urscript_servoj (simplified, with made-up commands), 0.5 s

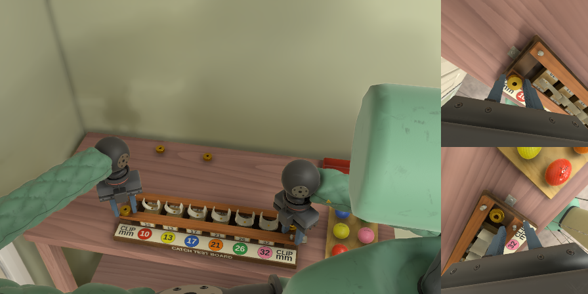R joints 43 28 -66 121 -128 107 134, 556 3 65, 0 0 -100, -83 -56 0, 37. L joints 48 67 -64 109 71 -82 -128, 671 445 65, 0 -1 -100, 21 -98 1, 37. Torso joints 812. Base. Camera -149 223 1022, 74 -4 -67, -6 -100 -1
right: servoj([0.7515, 0.4893, -1.1560, 2.1096, -2.2273, 1.8687, 2.3378])
right: rq_move(170)
left: servoj([0.8418, 1.1760, -1.1141, 1.9058, 1.2460, -1.4380, -2.2425])
left: rq_move(169)
set_torso([0.812])
set_base([0.000, 0.000, 0.0000])

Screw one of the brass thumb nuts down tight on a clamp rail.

right: servoj([0.9301, 0.5397, -1.3500, 2.1112, -2.1194, 1.7258, 1.3224])
left: servoj([0.7899, 1.1647, -1.0460, 1.9066, 1.2291, -1.4656, -1.1324])
left: rq_move(170)
set_torso([0.811])
set_base([0.000, 0.000, 0.0002])
